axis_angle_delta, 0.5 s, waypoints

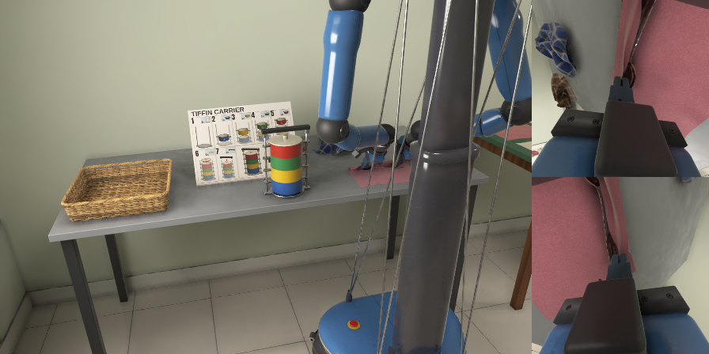R 346 -130 35, 63 -1 -78, 78 -1 63, 2. L 348 10 36, 63 -1 -77, -77 1 -63, 2. Base. Camera -1108 702 715, 89 -17 -42, -21 -98 -4

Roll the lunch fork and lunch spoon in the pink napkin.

right position: -0.8 0.0 0.3; rotation: 0.03 1.00 0.00 2.8; gripper: 0.0
left position: -1.0 -0.1 0.2; rotation: 0.05 1.00 0.01 3.3; gripper: 0.0
base: 0.0 0.0 0.0
